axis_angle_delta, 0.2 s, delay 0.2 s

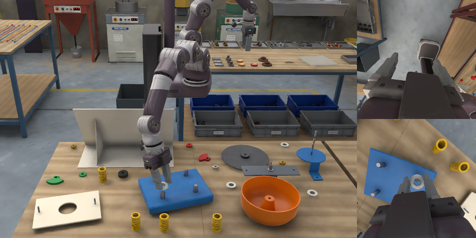R -98 -715 111, 22 -22 -95, -70 -72 0, 39. L 398 300 333, 0 0 -100, 0 -100 0, 94. Base. Camera -109 -1802 914, 5 89 -45, 100 -5 2

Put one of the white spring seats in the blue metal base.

right position: 0.0 -0.1 -2.6; rotation: 0.28 -0.08 -0.96 0.9; gripper: 2.9
left position: 0.0 0.0 0.0
base: 0.0 0.0 0.0
